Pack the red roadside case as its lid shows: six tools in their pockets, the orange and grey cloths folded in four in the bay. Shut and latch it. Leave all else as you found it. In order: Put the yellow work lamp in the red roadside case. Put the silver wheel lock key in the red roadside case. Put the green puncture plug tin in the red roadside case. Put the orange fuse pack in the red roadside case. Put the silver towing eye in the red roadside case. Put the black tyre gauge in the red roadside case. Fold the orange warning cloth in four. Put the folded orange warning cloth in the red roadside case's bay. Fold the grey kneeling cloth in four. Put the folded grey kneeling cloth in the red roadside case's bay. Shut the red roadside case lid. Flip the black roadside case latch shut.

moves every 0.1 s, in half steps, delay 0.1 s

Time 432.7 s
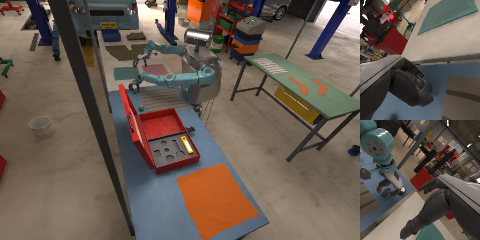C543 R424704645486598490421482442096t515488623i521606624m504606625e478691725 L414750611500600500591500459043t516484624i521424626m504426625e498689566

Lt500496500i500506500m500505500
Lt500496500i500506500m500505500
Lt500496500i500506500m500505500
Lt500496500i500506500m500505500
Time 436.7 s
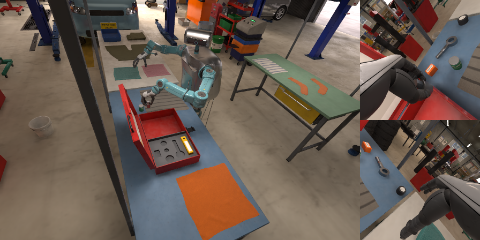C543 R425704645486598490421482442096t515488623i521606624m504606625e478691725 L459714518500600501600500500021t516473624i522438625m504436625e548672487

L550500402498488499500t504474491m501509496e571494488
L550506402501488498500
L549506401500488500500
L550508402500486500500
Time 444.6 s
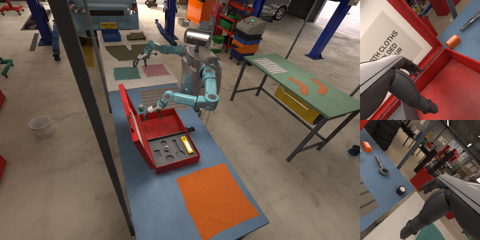C543 R424704645486598490421482442096t515488623i521606624m504606625e478691725 L469723492500600499597500524086t515504624i521402626m504403625e564673484

L445500598502508501500e427504513
L446502596502508501500e424504518
L448500597500506500500e422502522
L448502597500506500500
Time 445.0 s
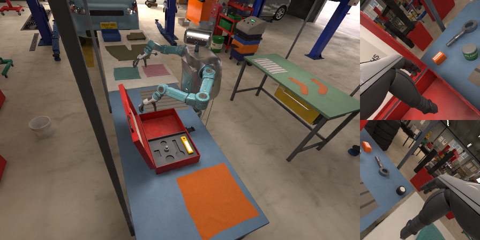C543 R424704645486598490421482442096t515488623i521606624m504606625e478691725 L458723513500600499598500519086t515504624i521402626m504403625e549675487

L448500597500506500500
L447500599502506501500
L448502597502508501500
L450506593502508501500e426504551
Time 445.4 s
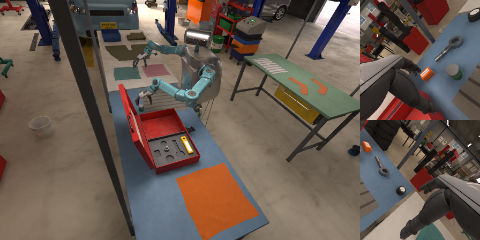C543 R424704645486598490421482442096t515488623i521606624m504606625e478691724 L448723533500600500599500515086t515504624i521402626m504403625e532676495

L456514581500506500500e439504548
L473532551
L490544524
L497530505
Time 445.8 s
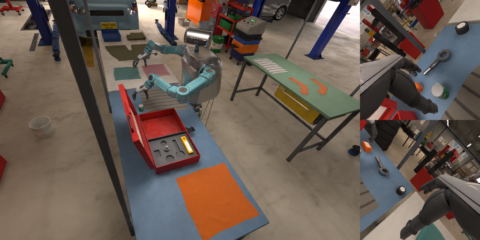C543 R424704645486598490421482442096t515488623i521606624m504606625e478691725 L439726550501600500599499511086t515504624i521402626m504403625e519678504

hold
hold
hold
L498524499t500499500m500501500
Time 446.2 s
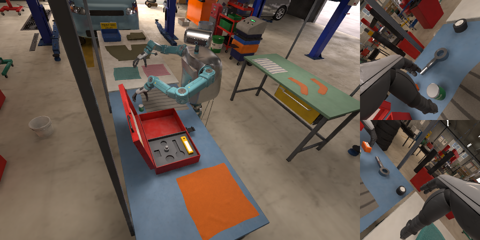C543 R424704645486598490421482442096t515488623i521606624m504606625e478691725 L439730551500600500599500511086t515504624i521402626m504403625e519680505

L495546497t500495500i500504500m500505500
L495554497
L496546498499500502500t500495500i500504500m500505500
L500542500t500495500i500504500m500505500
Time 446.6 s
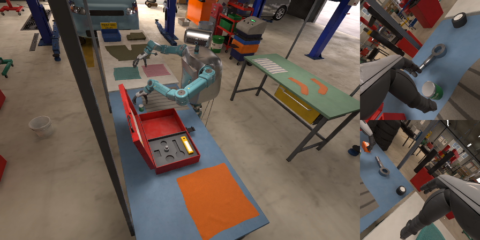C543 R424704645486598490421482442096t515488623i521606624m504606625e478691725 L438739550500600500599500511078t516500624i521406626m504407625e519684506

L500540500t500495500m500505500
L500534500t500495500i500504500m500505500e501512503
L499526502t500495500i500504500m500505500e499506502
L500516500t500495500m500505500
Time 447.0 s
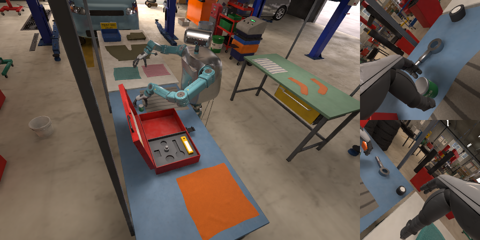C543 R424704645486598490421482442096t515488623i521606624m504606625e478691725 L438746550500600500599500511067t516494624i521410626m504413625e519688507

Lt500496500i500504500m500505500
Lt500496500i500504500m500505500
Lt500496500m500505500
Lt500496500i500504500m500505500
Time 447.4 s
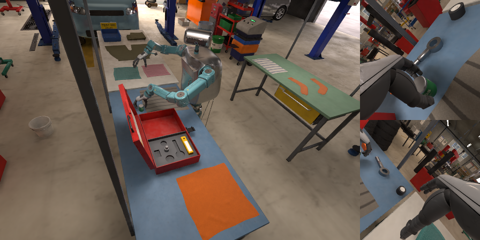C543 R424704645486598490421482442096t515488623i521606624m504606625e478691725 L438748550500600500599500511057t516489624i521415626m504419625e519688507

Lt500496500i500504500m500505500
Lt500496500i500504500m500505500
Lt500496500i500505500m500505500
Lt500496500i500505500m500505500
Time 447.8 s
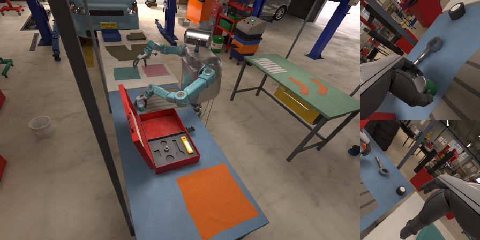C543 R424704645486598490421482442096t515488623i521606624m504606625e478691725 L438748550500600500599500511047t516485624i521419626m504425625e519688507

Lt500496500i500505500m500505500
Lt500496500i500506500m500505500
Lt499501500i500506500m500499500
Li500506500m500499500
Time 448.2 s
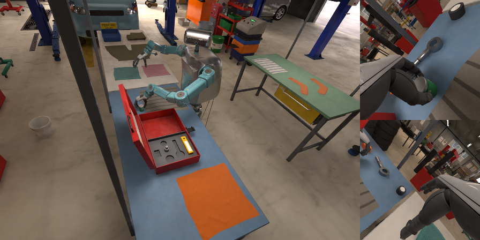C543 R424704645486598490421482442096t515488623i521606624m504606625e478691725 L438748550500600500599500511039t516482625i521426626m504429626e519688507

Li500506500
L500496500i500506500
L500494500t500498500i500502500m500501500
L500488500t501488498i500505498m500504499
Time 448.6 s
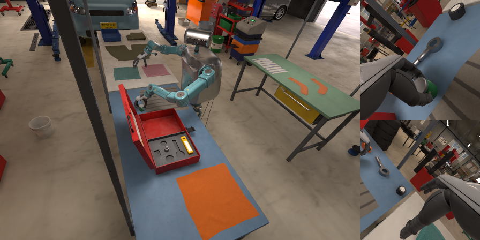C543 R424704645486598490421482442096t515488623i521606624m504606625e478691725 L438747550500600500599500511039t515484625i521432626m504428625e519688507

L500484500t501483497i500507497m500505498
L500486500i500509497
Lt501484497i499511497m500505498
Lt502481497i499513497m500506499
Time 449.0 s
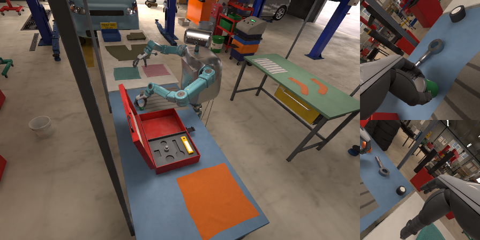C543 R424704645486598490421482442096t515488623i521606624m504606625e478691725 L438745550500600500599500511035t515481624i522432625m504430625e519687507

Lt502480496
Li499514497m500507499
L500482500i499514496m501507498
L501452498
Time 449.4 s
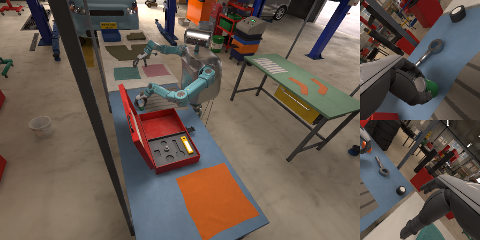C543 R424704645486598490421482442096t515488623i521606624m504606625e478691725 L438745550500600500599500511034t515481624i521432626m504430625e519687507

L507428486
L519424465
L533430443e544458457
L544444424t502477494i499515495m500507497e563464449
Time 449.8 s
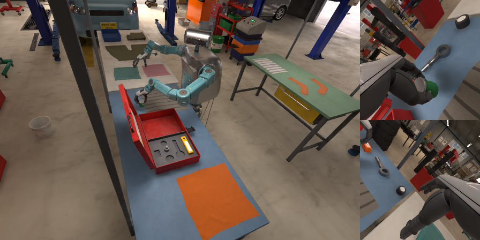C543 R424704645486598490421482442096t515488623i521606624m504606625e478691725 L441731546499600500599501511034t515481624i521432625m504430625e521682503

L550456413t502474493i499517495m500508497e574472449
L551462409t502471492i499519494m500509497e578478454
L551462409e578480460
L551462409t502474494i500517495m501508498e579480466
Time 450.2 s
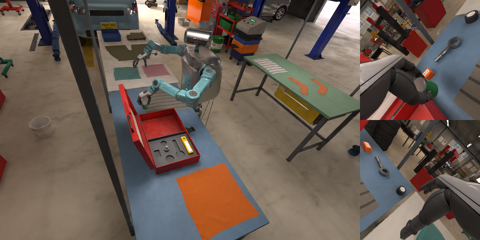C543 R424704645486598490421482442096t515488623i521606624m504606625e478691725 L451721527499600500599501511034t515480624i521432625m504430625e536675493

L552466408t502480495i500513496m501506498e579482472
L553470406e579484476
L555476407501500498500e573488483
L554482404e571492488
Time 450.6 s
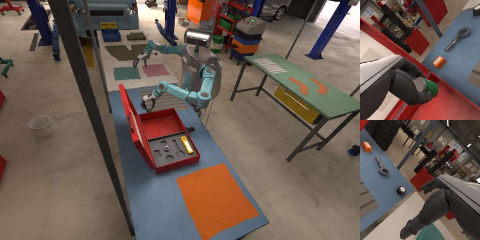C543 R425704645486598490421482442096t515488623i521606624m504606625e478691725 L461714508499600500599501511034t515481624i522432625m504430625e552671486

L554486404t502477495i499515496m500507498e571492492
L557496403t502474493i499517495m500508497
L555502402t503471492i499519494m500509497
L555508402
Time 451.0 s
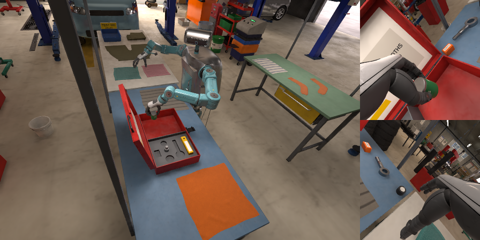C543 R425704645486598490421482442096t515488623i521606624m504606625e478691725 L472712488500600500599500510034t515481624i522433625m504430625e567670484

L554510404
L556512405
L556516405
L553520406
